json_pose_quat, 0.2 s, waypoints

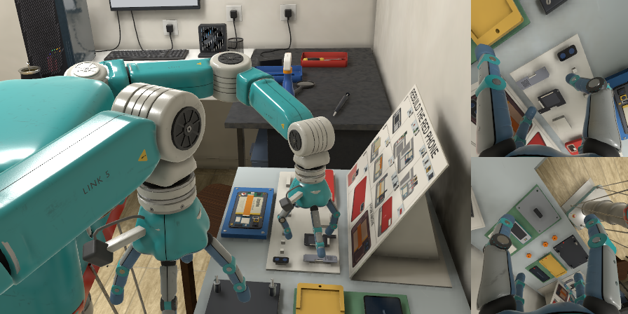R 316 -329 285, 0 0 -100, 0 100 0, 126, tips 0 -73 123, 72 0 123, 0 72 123, -72 0 123. L 510 106 60, -1 -4 -100, -99 -15 1, 69, tips 0 41 123, 94 0 111, 0 -41 123, -96 0 109. Base. Camera 410 -782 687, -4 89 -45, 100 2 -5
{"right": {"position": [0.316, -0.329, 0.285], "rotation": [0.000, 0.001, -1.000, 0.000], "gripper": 0.126, "thumb": [0.000, -0.073, 0.123], "index": [0.072, 0.000, 0.123], "middle": [0.000, 0.072, 0.123], "ring": [-0.072, 0.000, 0.123]}, "left": {"position": [0.510, 0.106, 0.060], "rotation": [0.018, 0.760, -0.650, 0.011], "gripper": 0.069, "thumb": [0.000, 0.041, 0.123], "index": [0.094, 0.000, 0.111], "middle": [0.000, -0.041, 0.123], "ring": [-0.096, 0.000, 0.109]}, "base": [0.000, 0.000, 0.000]}

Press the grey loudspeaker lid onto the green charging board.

{"right": {"position": [0.315, -0.329, 0.285]}, "left": {"position": [0.527, 0.082, 0.050], "rotation": [0.017, 0.684, -0.729, 0.018], "gripper": 0.070, "index": [0.097, 0.000, 0.107], "middle": [0.000, -0.042, 0.124], "ring": [-0.097, 0.000, 0.108]}}
